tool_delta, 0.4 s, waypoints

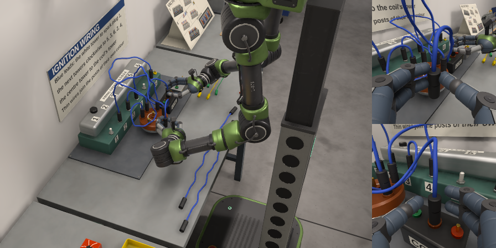R -78 1321 1642, -98 16 -14, -16 -8 98, 27, tips 0 -23 145, 12 22 147, -12 22 147. L -83 1254 1364, -29 18 94, 95 13 27, 11, tips 0 14 144, 12 -14 146, -12 -13 146. Base. Camera 1420, 0 68 73, 100 0 0

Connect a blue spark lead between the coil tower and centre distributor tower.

R525502468500500500499t500500500i500500500m500500500 L500500500500500500489t500482493i500517492m500518492 B500500500
